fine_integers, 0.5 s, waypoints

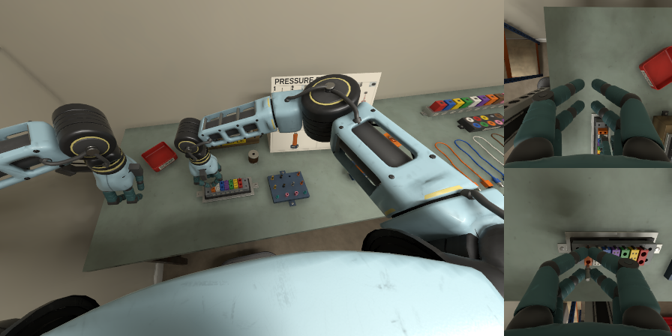R 420 80 88, -1 0 -100, 0 -100 0, 0, tips 19 -6 131, 19 7 130, -19 10 131, -19 -11 131. L 360 269 201, 1 25 -97, 100 -3 0, 9, tips 19 12 131, 19 -12 131, -19 -13 131, -19 12 131. Base. Head -11 58. Camera 121 -11 615, 51 -10 -85, -19 -98 0
42032,8023,8772,31391,-74,-140,0,1857,-626,13050,1857,706,13043,-1857,955,13149,-1857,-1060,13124,35960,26855,20123,-21170,-20644,-2666,864,1858,1238,13132,1857,-1246,13085,-1857,-1275,13128,-1857,1237,13106,0,0,0,-1898,10163

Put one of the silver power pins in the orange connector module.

42119,8063,8086,31397,-78,-104,0,1857,-332,13033,1857,334,12942,-1857,341,12925,-1857,-475,12915,35947,26844,20128,-21159,-20634,-2688,842,1858,1186,13069,1857,-1280,13097,-1857,-1323,13194,-1857,1252,13148,-18,-22,1,-1904,10161
